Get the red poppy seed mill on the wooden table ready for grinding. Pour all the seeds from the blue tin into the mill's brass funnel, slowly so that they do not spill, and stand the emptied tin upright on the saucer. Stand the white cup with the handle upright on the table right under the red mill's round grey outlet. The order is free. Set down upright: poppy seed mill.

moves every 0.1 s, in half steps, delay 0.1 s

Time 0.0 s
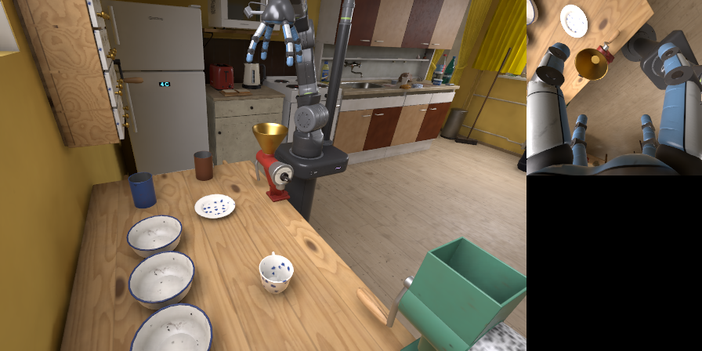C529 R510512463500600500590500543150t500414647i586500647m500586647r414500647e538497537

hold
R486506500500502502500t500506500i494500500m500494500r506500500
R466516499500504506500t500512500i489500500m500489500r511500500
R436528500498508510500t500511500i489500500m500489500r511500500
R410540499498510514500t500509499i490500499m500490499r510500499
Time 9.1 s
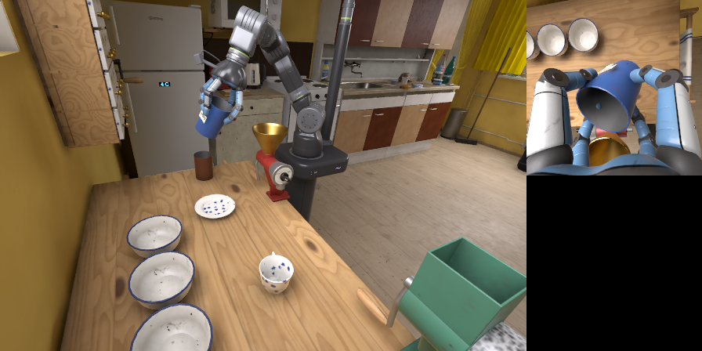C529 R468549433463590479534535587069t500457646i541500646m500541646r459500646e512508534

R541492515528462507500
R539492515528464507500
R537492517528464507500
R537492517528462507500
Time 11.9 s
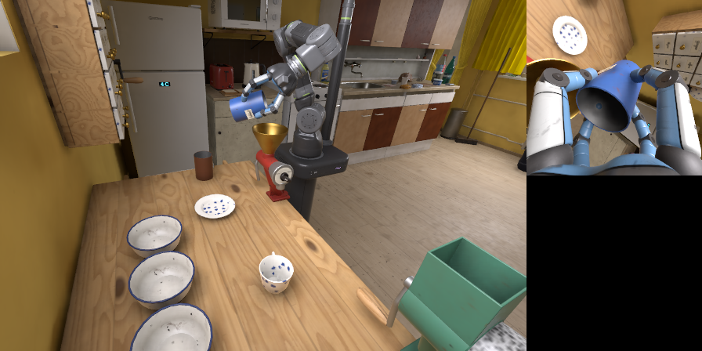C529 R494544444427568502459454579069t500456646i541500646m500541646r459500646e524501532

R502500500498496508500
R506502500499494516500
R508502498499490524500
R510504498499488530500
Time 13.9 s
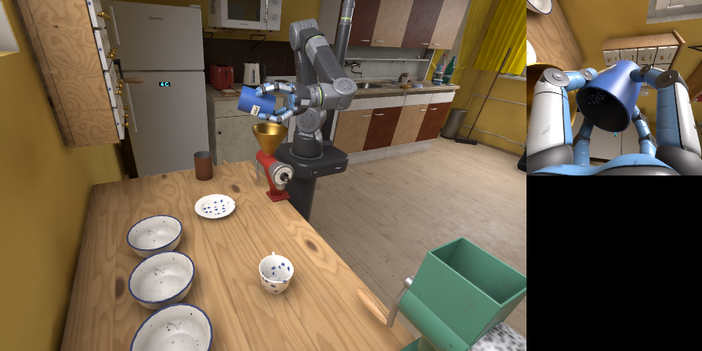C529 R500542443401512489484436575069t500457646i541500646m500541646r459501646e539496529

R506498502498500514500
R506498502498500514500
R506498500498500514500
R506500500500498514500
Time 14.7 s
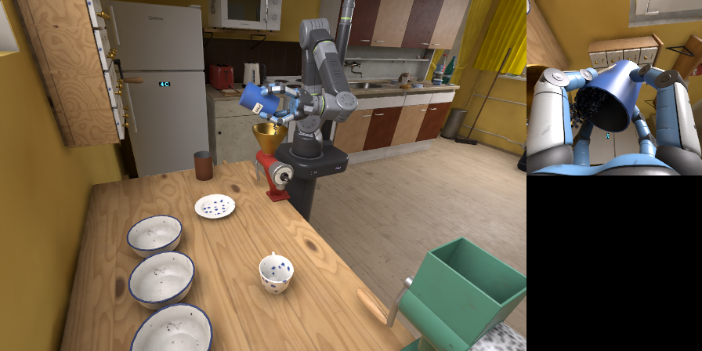C529 R502541443401495488494435576069t500457646i541499646m500541646r459500646e548495525

R508500500499500518500
R506500500499500516500
R506500500499500518500
R506500502499500516500
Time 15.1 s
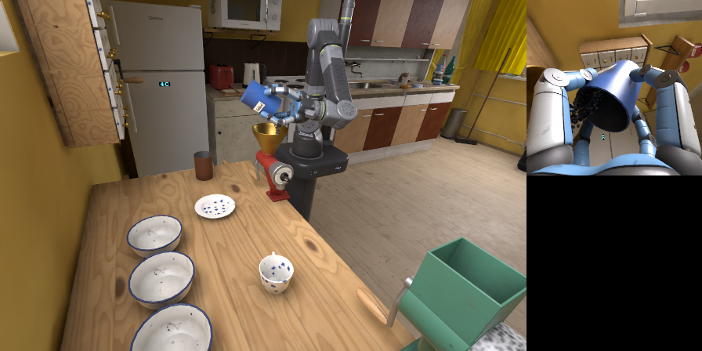C529 R504541443402484488501436577069t500457646i541499646m500541646r459501646e556494521

R508500500501500516500
R506500500500500514500
R504500500
hold
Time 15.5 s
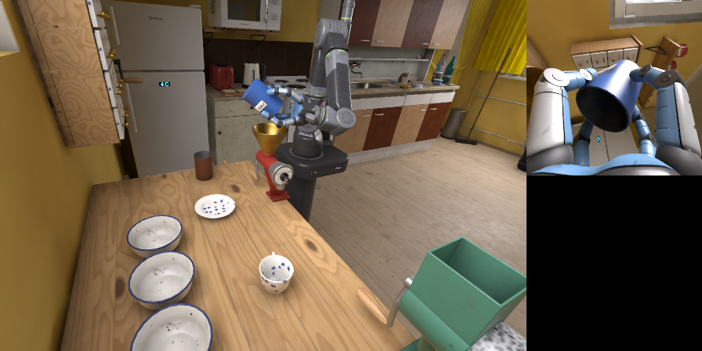C529 R505541443404474488508437577069t500457646i541499646m500541646r459501646e564495517

hold
hold
hold
hold
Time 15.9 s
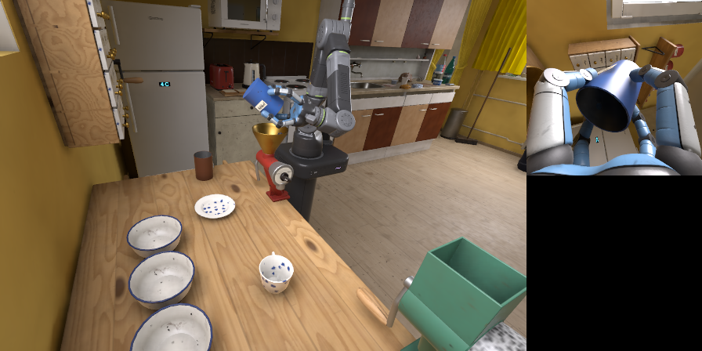C529 R505541443404473488508437577069t500457646i541499646m500541646r459501646e564495517

hold
hold
hold
hold
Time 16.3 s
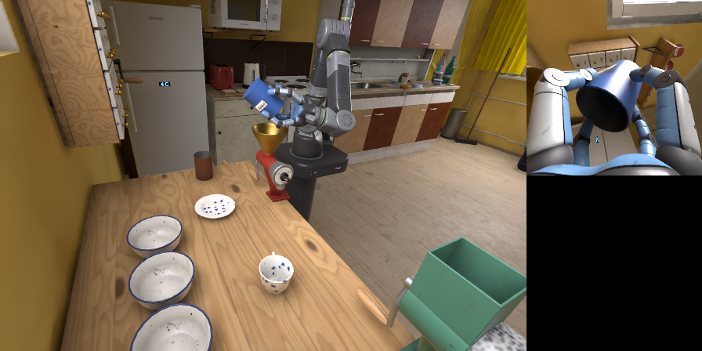C529 R505541443404473488508437577069t500457646i541499646m500541646r459501646e564495517

R498498500500500492500
R494496500499500484500
R488492498501500472500
R484492499503500464500
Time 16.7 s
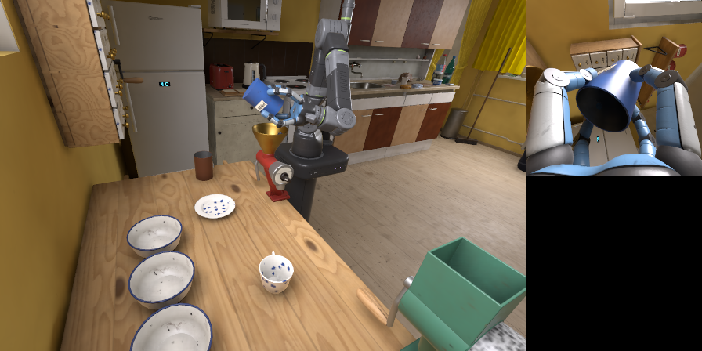C529 R505541443403477488506436577069t500457646i541499646m500541646r459501646e560495519

R482490499502502456500e390506550
R480490499502502454500
R476490495500502454500
R470490489500504456500
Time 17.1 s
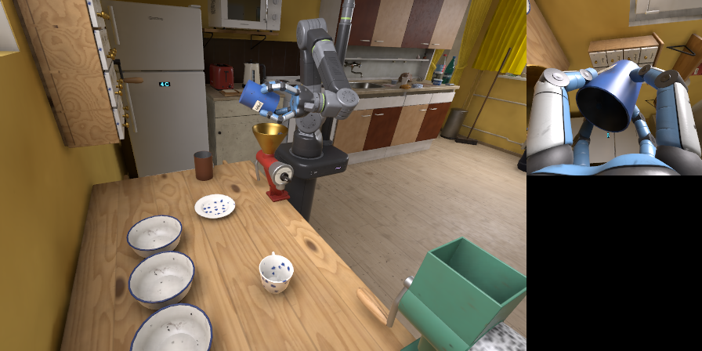C529 R501540442401505489489436576069t500457646i541499646m500541646r459501646e539496529

R453488476494506456500
R439488462490510456500e488504494
R431494462487512458500e492502488
R433502468487510458500
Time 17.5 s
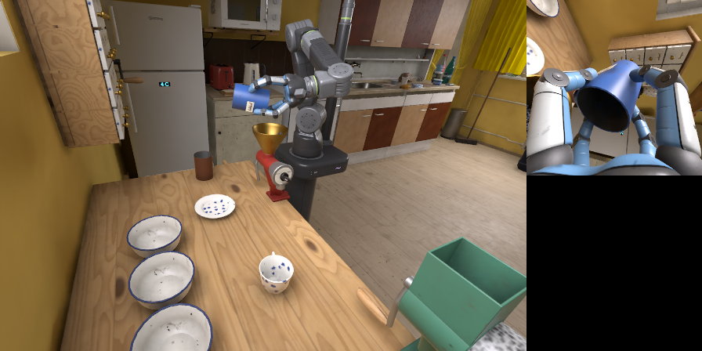C529 R494539439404528492477442578069t500457646i541499646m500541646r459501646e535497530

R439510484487508456500
R446516494487506456500
R454520504487504456500
R456524508487504456500
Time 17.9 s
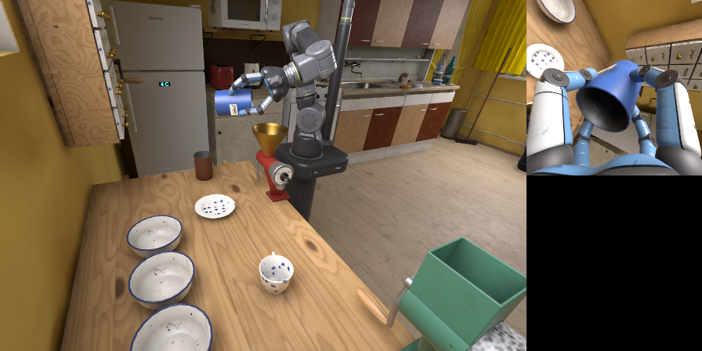C529 R483541435416554494467457584069t500457646i541499646m500541646r459501646e528499530

R458524511486502454500
R460526513488502454500
R463528515488502456500
R463530515488502456500
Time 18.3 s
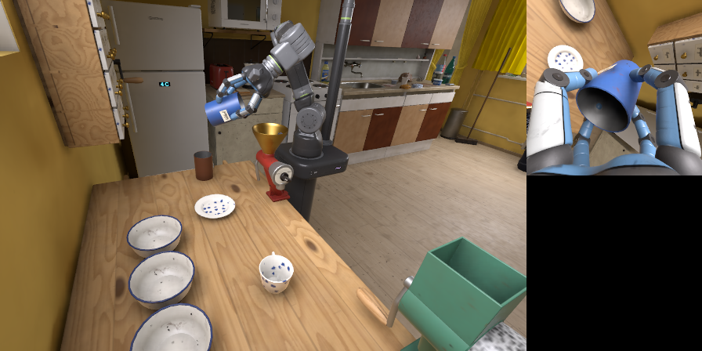C529 R477545437431572491460472587069t500457646i541499646m500541646r459501646e520503534

R465532515487502456500
R464534513486504454500
R468538511488506454500
R468542507488506454500
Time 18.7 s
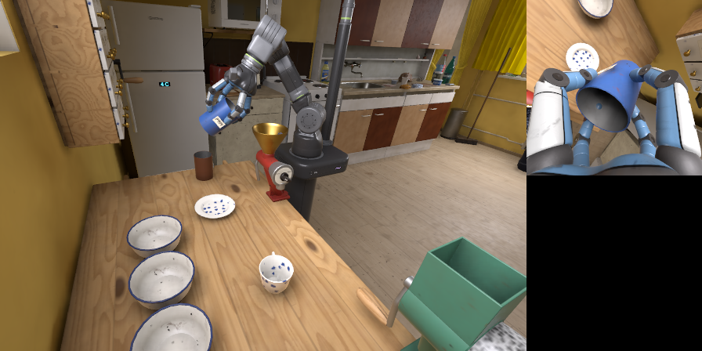C529 R470552439455588485456493590069t500457646i541499646m500541646r459501646e508512539

R470546503488508456500
R472552499488510456500
R476558493491512458500
R480564489491514458500
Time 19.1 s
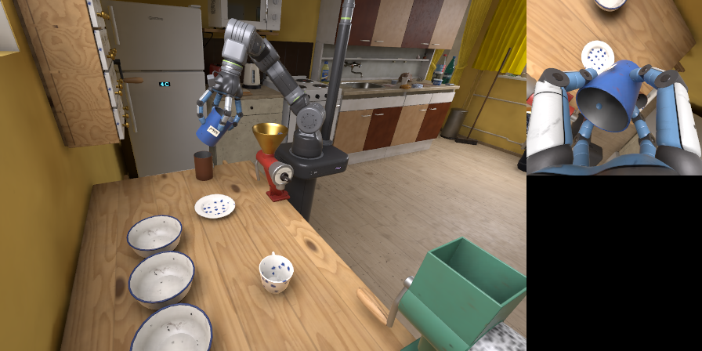C529 R466560440476595481460508591069t500457646i541499646m500541646r459501646e501518539

R483572481493516458500
R487578474493520458500
R491584468495522460500
R495590464495524460500
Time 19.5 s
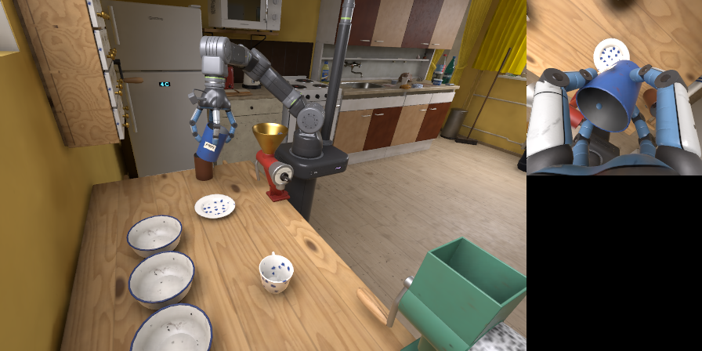C529 R464572437499597478473521594069t500457646i541499646m500541646r459501646e492527537

R497598460495524462500
R499602460497524462500
R503608464497520470500
R505608470497516478500
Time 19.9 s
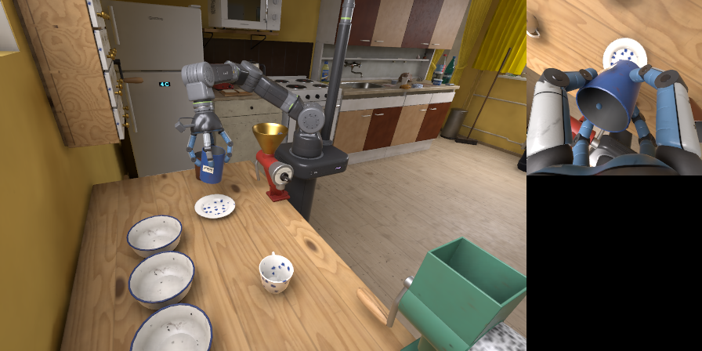C529 R464591429521594473495528596069t500457646i541499646m500541646r459501646e483542530

R507594478
R508570486
R506538492
R502518498500500500500
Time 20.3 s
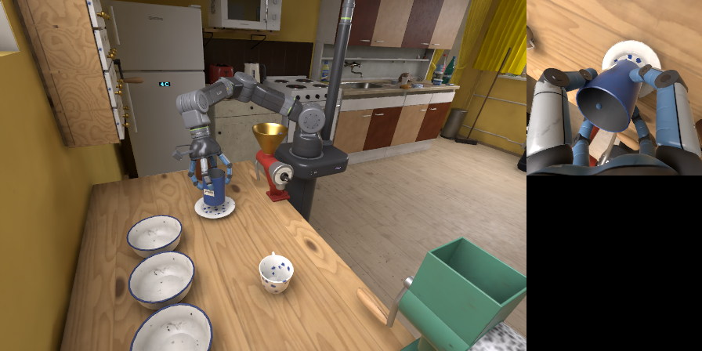C529 R465605425526592471502529596069t500457646i541499646m500541646r459501646e480548530

hold
hold
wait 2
R500502502
R500506502
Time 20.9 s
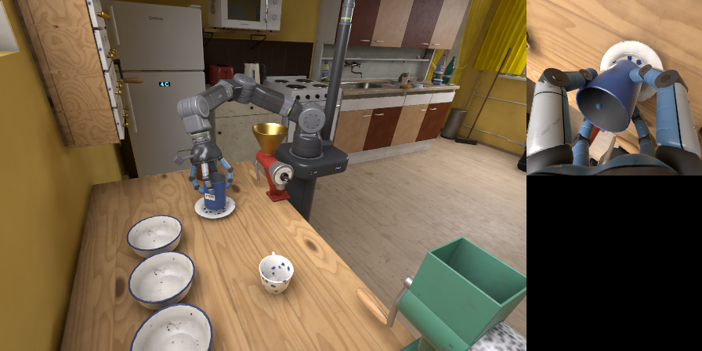C529 R465608425526592471502529596069t500457646i541499646m500541646r459501646e480549530

R498510502502500498500
R498512502
R498512502
R500512502500502500500
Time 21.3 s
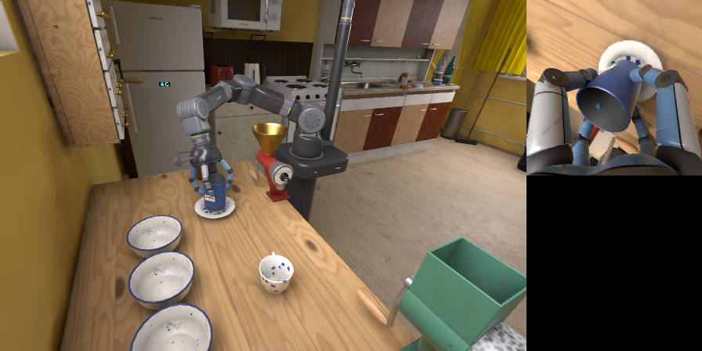C529 R465609426527592472502529596069t500457646i541499646m500541646r459501646e480550529

R500512502
R500512500
R500512500
R500512500
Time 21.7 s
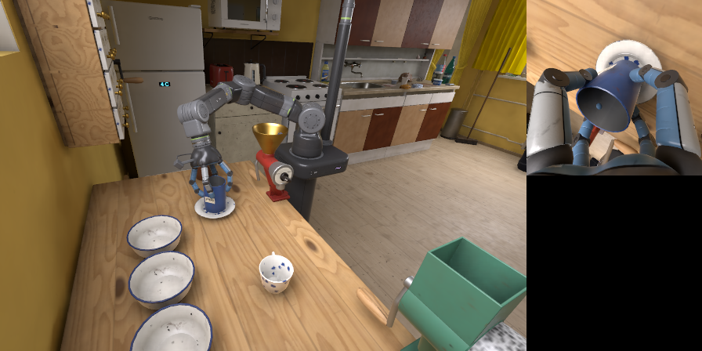C529 R465611426527592472503529596069t500457646i541499646m500541646r459501646e479551530

R500512500
R500512500
R500498500
hold
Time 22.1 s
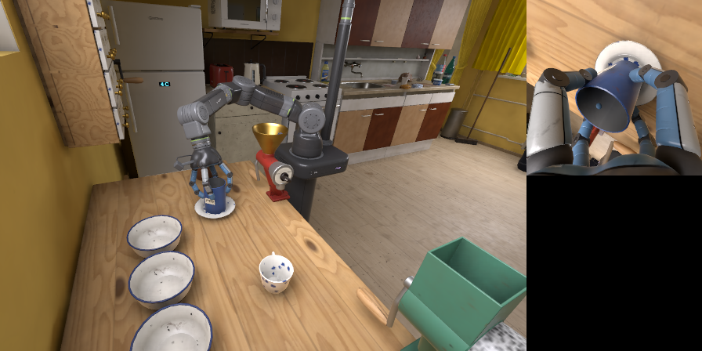C529 R465612426527592471503529596069t500456646i541499646m499541646r459500646e479551530

hold
R500500500
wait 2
Rt500508498i488500497m500487497r512500497
Rt500501500i499500500m500499500r501500500
Rt500499500i501500500m500501500r499500500
Rt500499500i501500500m500501500r499500500
Rt500498500i502500500m500502500r498500500
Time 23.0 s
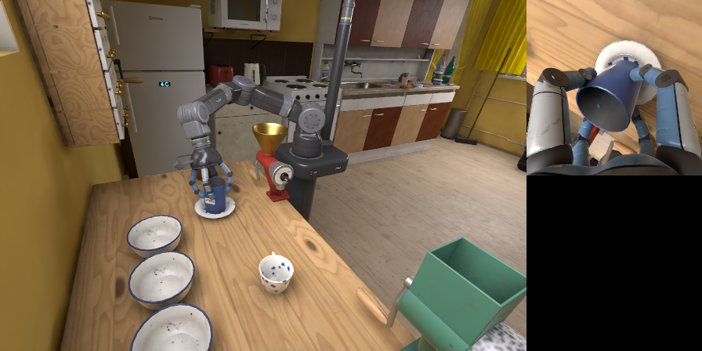C529 R465612426527592472503529596072t500455646i543499647m500543646r457501646e479551530

Rt500498500i502500500m500502500r498500500
Rt500491500i510500500m500510500r490500500
Rt500487500i515501500m500515500r485500500
Rt500487500i515501500m500515500r485499500
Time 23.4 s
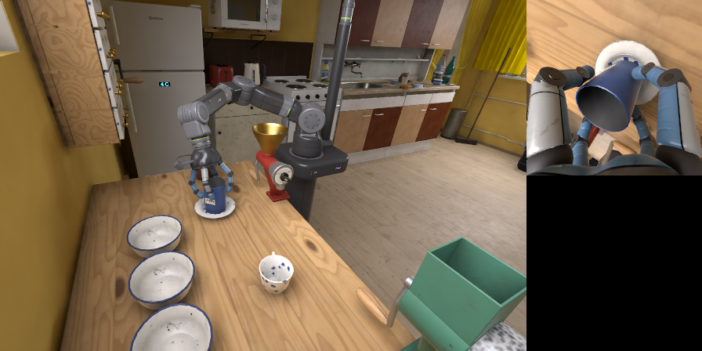C529 R465612426527592472503529596083t500449646i548499647m500548647r452501646e479551530

Rt500493500
Rt500497500i505500500
hold
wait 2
R496478504
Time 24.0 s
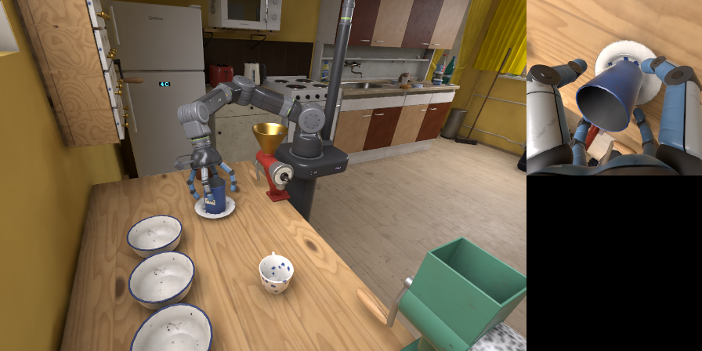C529 R465612426527592472503529596105t500439646i560500647m500560647r440500646e479551530

R492450508
R488412512498502498500
R488394514498504496500t500498500i502500500m500502500r497500500
R494396510492514488500t500493500i508500500m500508500r492500500
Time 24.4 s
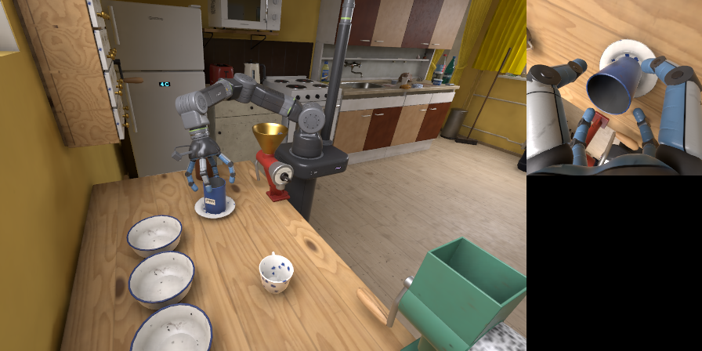C529 R464600428527592470504530595106t500439646i561500647m500561647r439500646e481547531

R504414504485524482500t500487500i513500500m500513500r487500500
R514436496481532477500t500487500i513500500m500514500r487500500
R520448487481534477500e507492542
R527460473485538478500
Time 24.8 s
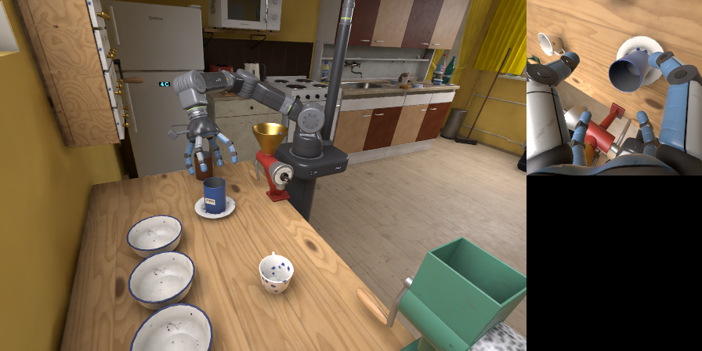C529 R465588427531586459520536591132t500426647i573500647m500573647r427500647e482545535

R533470459489540480500
R540480445495542482500
R544484436497544484500
R548490428502544486500
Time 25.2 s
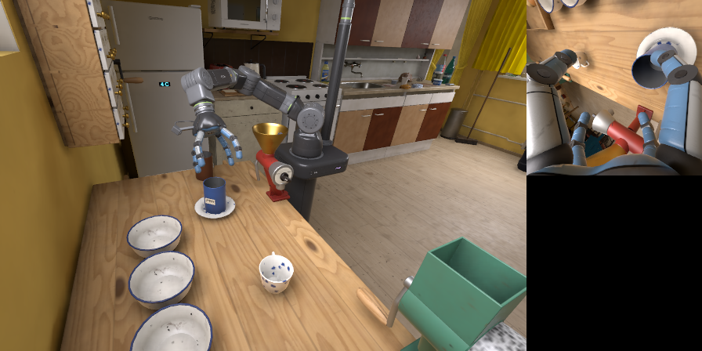C529 R472582418528579446549536579136t500424646i575500647m500576647r425500646e484541538

R549492424504544488500
R549496418506544488500
R553498416508544488500e532442439
R553500414508546488500
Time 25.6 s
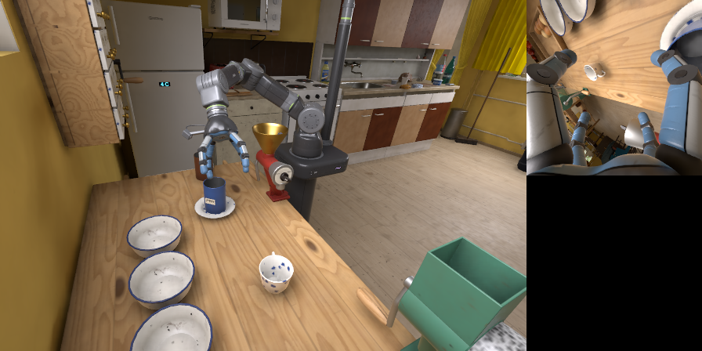C529 R479581406520579443568530566136t500424646i575500647m500576647r425500646e486535532

R555500414510544490500
R555504412512544490500
R557506410512544492500
R563510410512546494500
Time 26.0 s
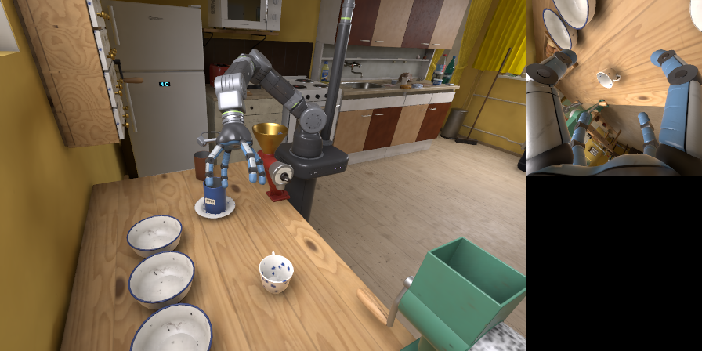C529 R488581391511582444586521547136t500424646i575500647m500576647r425500646e493526519

R569512412512546496500
R577522413514544500500
R585532419518542503500e580490385
R596548433520534511500e584496389
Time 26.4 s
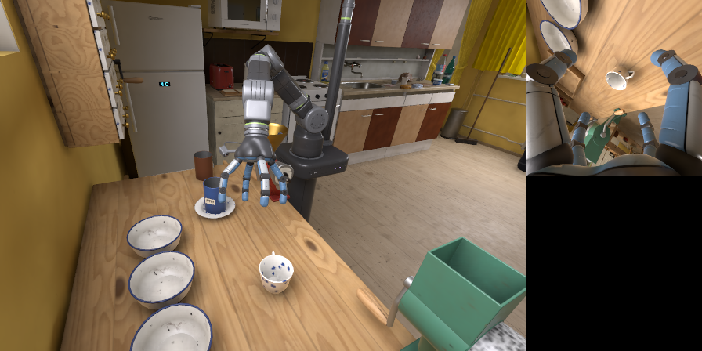C529 R500585375498586449596516524136t500424646i575500647m500576647r425500646e504521501

R600562451521526517500e577510399
R599576467521518523500e561524412
R587582477519512523500e545538420
R557576482515506518500e524544437
